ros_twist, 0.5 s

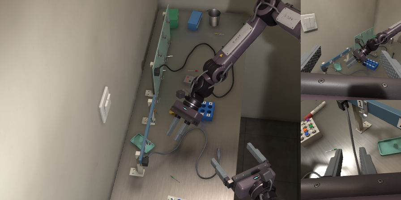R 560 -195 926, 54 65 -53, 70 -70 -15, 30. L 387 85 1219, 47 -88 -7, -88 -46 -9, 110. Camera 530 819 2381, 6 -63 -77, -100 -1 -7

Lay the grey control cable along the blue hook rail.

right_twist: {linear: {x: 0.010, y: 0.013, z: -0.025}, angular: {x: 0.00, y: 0.00, z: -0.02}}
right_gripper: {position: 0.027}
left_twist: {linear: {x: 0.000, y: 0.000, z: 0.000}, angular: {x: 0.00, y: 0.00, z: 0.00}}
left_gripper: {position: 0.110}
